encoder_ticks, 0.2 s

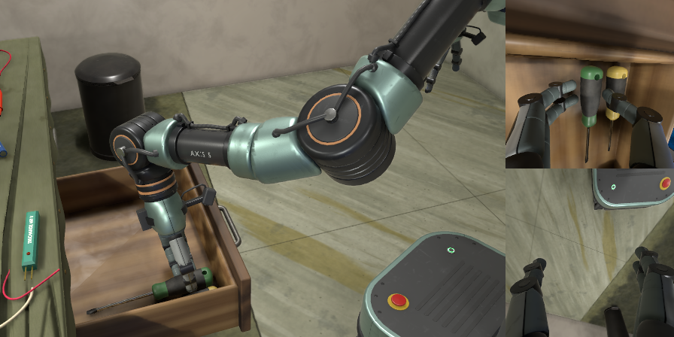R joints -13 0 126 0 -112 -90, 328 -238 79, 0 0 -100, 0 100 0, 126, tips 0 -75 146, 12 74 147, -12 74 147. L joints -3 51 71 47 -96 -39, 293 589 24, -36 1 -93, -85 42 33, 36, tips 0 27 144, 12 -27 146, -12 -24 145. Torso joints 542. Camera -224 959 693, 57 -57 -59, -70 -71 0
1896,2048,3477,2048,771,1024,126,0,-75,146,12,74,147,-12,74,147,2019,2627,2861,2584,953,1604,36,0,27,144,12,-27,146,-12,-24,145,542

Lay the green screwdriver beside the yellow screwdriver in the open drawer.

1896,2047,3477,2047,770,1023,126,0,-75,146,12,74,147,-12,74,147,2026,2629,2864,2587,943,1604,43,0,27,144,12,-27,146,-12,-39,148,542
